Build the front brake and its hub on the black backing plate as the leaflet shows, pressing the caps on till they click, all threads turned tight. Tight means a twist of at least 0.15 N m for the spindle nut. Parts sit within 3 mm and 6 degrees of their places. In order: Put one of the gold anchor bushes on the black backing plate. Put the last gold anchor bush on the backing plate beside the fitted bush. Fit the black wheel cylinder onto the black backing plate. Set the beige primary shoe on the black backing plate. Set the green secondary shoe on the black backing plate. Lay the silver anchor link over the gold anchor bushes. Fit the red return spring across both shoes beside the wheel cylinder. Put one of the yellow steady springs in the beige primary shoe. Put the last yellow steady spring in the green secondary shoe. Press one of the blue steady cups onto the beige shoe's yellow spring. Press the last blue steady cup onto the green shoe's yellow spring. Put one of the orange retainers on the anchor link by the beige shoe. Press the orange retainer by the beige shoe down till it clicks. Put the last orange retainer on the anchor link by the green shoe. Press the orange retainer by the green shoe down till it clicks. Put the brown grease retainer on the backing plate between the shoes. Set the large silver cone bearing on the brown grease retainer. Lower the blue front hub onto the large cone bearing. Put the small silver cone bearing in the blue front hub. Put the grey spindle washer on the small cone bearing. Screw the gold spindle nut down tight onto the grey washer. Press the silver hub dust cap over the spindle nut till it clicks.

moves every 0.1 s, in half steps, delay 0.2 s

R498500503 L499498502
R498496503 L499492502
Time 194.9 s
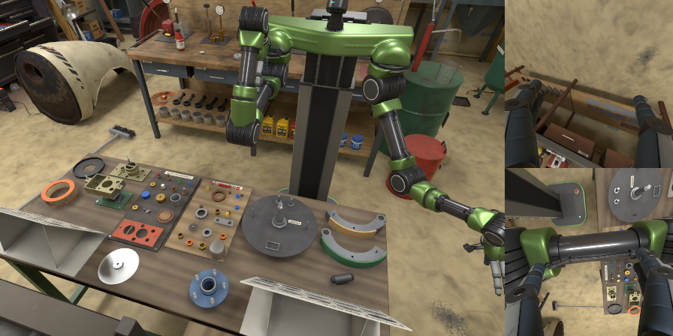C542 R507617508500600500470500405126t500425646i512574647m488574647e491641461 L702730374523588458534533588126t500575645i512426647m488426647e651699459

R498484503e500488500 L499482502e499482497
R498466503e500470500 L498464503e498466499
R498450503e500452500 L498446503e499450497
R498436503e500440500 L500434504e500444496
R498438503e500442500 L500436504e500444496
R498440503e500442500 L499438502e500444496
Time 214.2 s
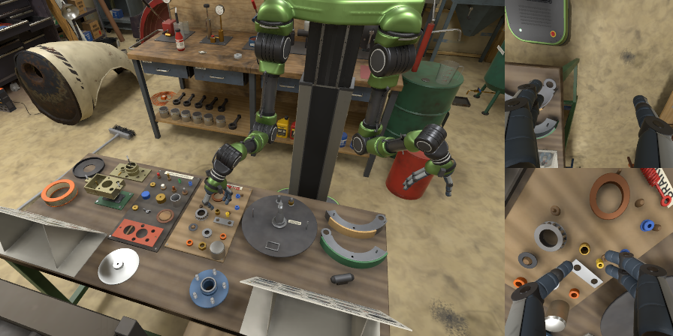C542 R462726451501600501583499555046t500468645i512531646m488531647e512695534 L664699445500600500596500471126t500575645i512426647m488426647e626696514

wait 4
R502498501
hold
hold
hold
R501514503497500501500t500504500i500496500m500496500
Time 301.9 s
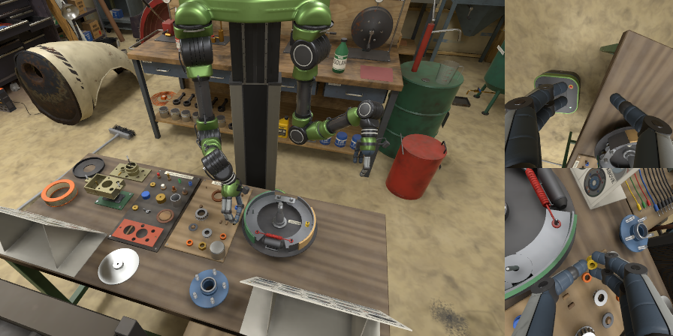C542 R483713421510578438445452431002t500491645i512513647m488507646e450694521 L610700478499600499495499400062t500540645i512461647m488461647e556697536

R554470485457422531500
R555474492461422533500
R555478501464420535500
R555480508466420536500
R551486515470420538500
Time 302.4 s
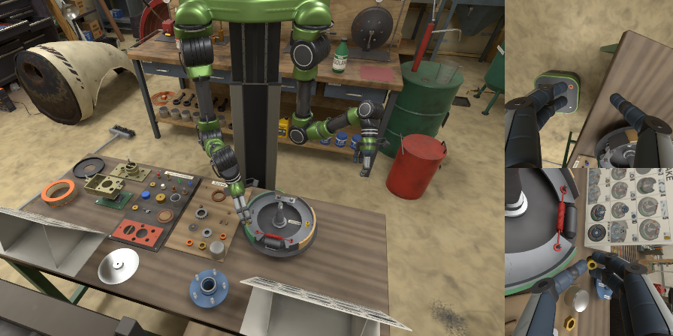C542 R496705415536559428503422437002t500491645i512513647m488507646e453693519 L610700478499600499495499400062t500540645i512461647m488461647e556697537

R548490520470420541500
R543494526474422543500
R538498530476420544500i500492497
R532502534479422546500t500506497i500491496
R526506535481420547500t500505498i500492497m500499500
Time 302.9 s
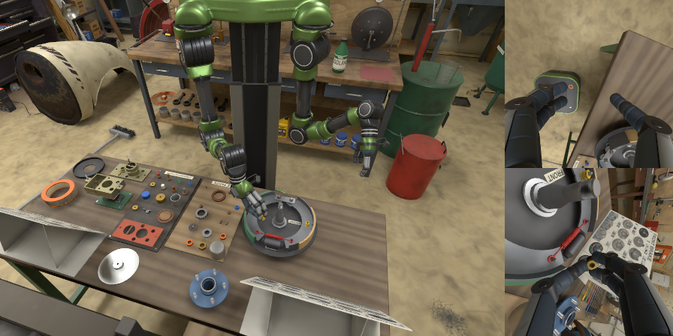C542 R506703418556558441550419468002t500491645i512513647m488507646e455693518 L610700478499600499495499400062t500540645i512461647m488461647e556697537

R518510538483422548500
R508512539485422551500t500506497i500491496m500498499
R499512538487424552500t500507497m500497499
R492512539490424554500
R484510537494426556500
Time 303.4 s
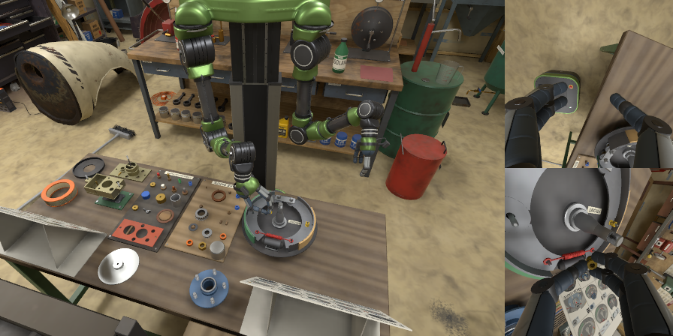C542 R511705426561572467579441517002t500491645i512512647m488507646e457692517 L610700478499600499495499400062t500540645i512461647m488461647e556697537

R476510535495426559500
R469506531496428560500
R464504528498428561500t500506498m500498499
R459500525501434560500
R459498520501442556500
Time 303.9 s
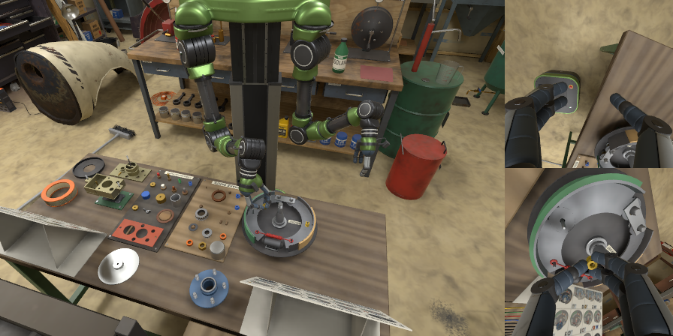C542 R507708434535593492572479566001t500491645i512512646m488507646e461691516 L610700478499600499495499400062t500540645i512461647m488461647e556697537

R464498514502454545500t500504498i500493497m500500499
R472500509502468533500
R483502506501482519500
R491500504m500499500
R496500503501496503500
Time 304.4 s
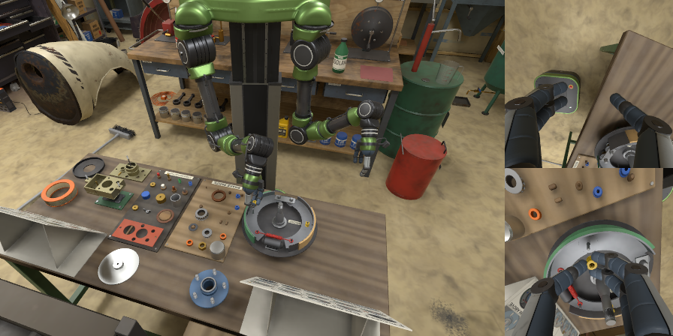C542 R499708437504600500548498587002t500490645i512512646m488507645e463691517 L610700478499600499495499400062t500540645i512461647m488461647e556697537

hold
hold
hold
R499510502
R499522502501500503500
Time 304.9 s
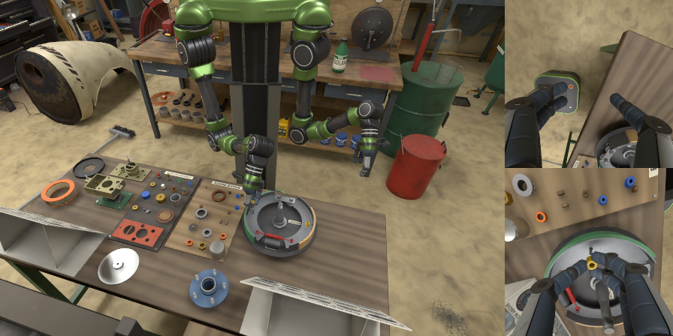C542 R498708437500600500545500589002t500490645i512512646m488507646e463691517 L610700478499600499495499400062t500540645i512461647m488461647e556697537

R499532502
R499534502
R497540501
R497542501
R497540501
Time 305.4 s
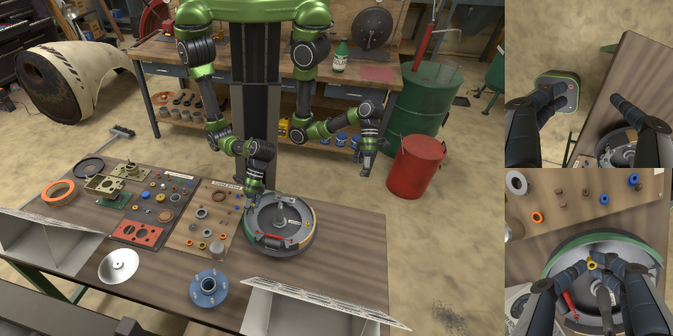C542 R498713437498600501545500589002t500490645i512512646m488507646e462691518 L610700478499600499495499400062t500540645i512461647m488461647e556697537

R498534503
R498522503
hold
hold
hold
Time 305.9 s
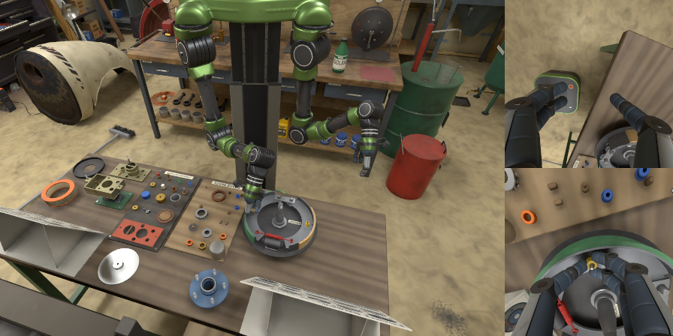C542 R498721437499600501545500589002t500490645i512512646m488507646e461692520 L610700478499600499495499400062t500540645i512461647m488461647e556697537

R499498502t500503499i500494498m500500501
R499496502t500501500i500498499m500500501
R499492502t500499500i500501500m500501500
R496486503t500498500i500502500m500502499
R493468508t500497500i500503500m500504500
R483448518t500496500i500504500m500505500
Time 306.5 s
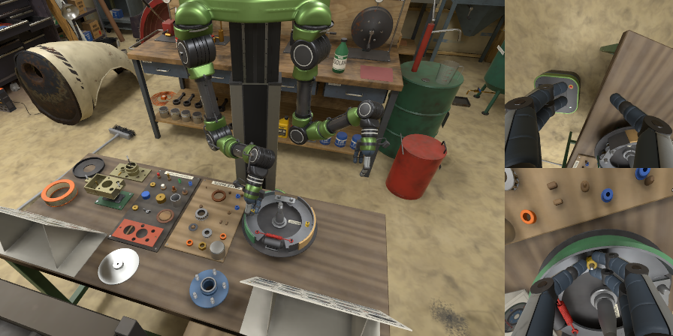C542 R498721437499600501545500589004t500489645i512513647m488507646e461692520 L610700478499600499495499400062t500540645i512461647m488461647e556697536

R460436546t500489500i500510500m500514500
R435440576i500506500m500515500
R418474596499500497500m500510500
R418516596m500503500
R437562575m500499500
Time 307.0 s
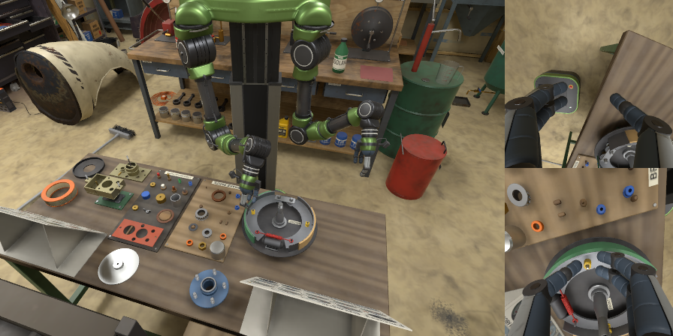C542 R492710445499600500545500589026t500478645i512522647m488522646e456694526 L610700478499600499495499400062t500540645i512461647m488461647e556697537

R460590546
R480590523500500500500
R492574509
R497544505
hold
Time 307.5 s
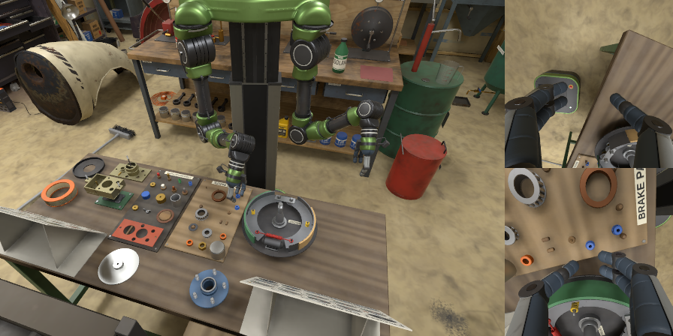C542 R481723457500600500545500589028t500477645i512522647m488522646e445697542 L610700478499600499495499400062t500540645i512461647m488461647e556697536

hold
hold
hold
R497516501
R497534501
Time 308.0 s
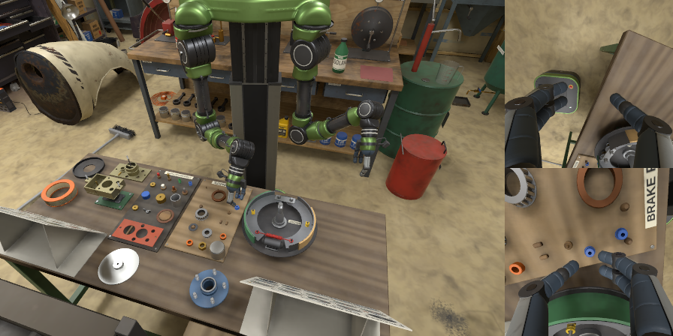C542 R481727457500600500545500589028t500477645i512522647m488522646e445697543 L610700478499600499495499400062t500540645i512461647m488461647e556697536

R496548503
R496548503
R499540502
R499530502
hold
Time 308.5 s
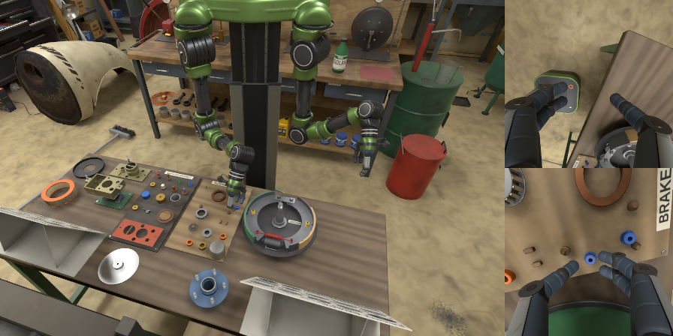C542 R481735457500600500545500589028t500477645i512522647m488522646e444697544 L610700478499600499495499400062t500540645i512461647m488461647e556697536

hold
hold
Rt500504500i500496500m500497500
Ri500495500m500496500
Rt500504500
Rt500504500i500495500m500496500
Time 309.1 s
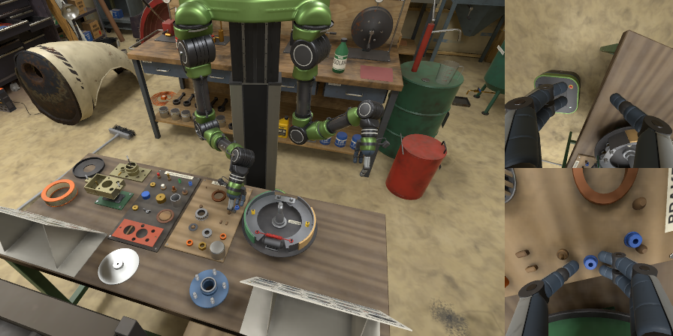C542 R481738457500600500545500589027t500477645i512521646m488521646e444697545 L610700478499600499495499400062t500540645i512461647m488461647e556697536

Rt500504500i500495500m500496500
Rt500504500i500495500m500496500
Rt500504500i500495500m500496500
Rt500504500i500495500m500496500
Rt500505500i500495500m500496500
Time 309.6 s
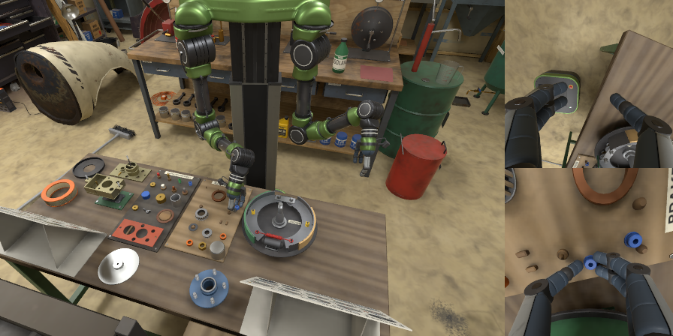C542 R481738457500600500545500589014t500484645i512514646m488515646e444697545 L610700478499600499495499400062t500540645i512461647m488461647e556697536

R499502502t500499500i500500499m500496500
Rt500499500m500499501
Rt500504498i500496498m500499499
Rt500507497i500493498m500497498
Rt500510497i500492498m500495498
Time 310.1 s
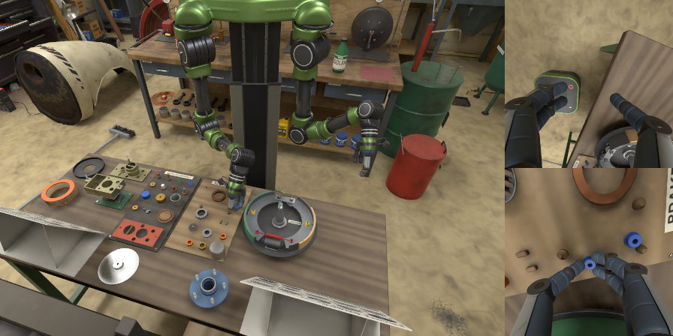C542 R481738457500600500545500589009t500486645i512512646m488512647e444697545 L610700478499600499495499400062t500540645i512461647m488461647e556697536

R499496502t500509497
R499476502
R502446501m500494497
R509406496i500492497
R519374490
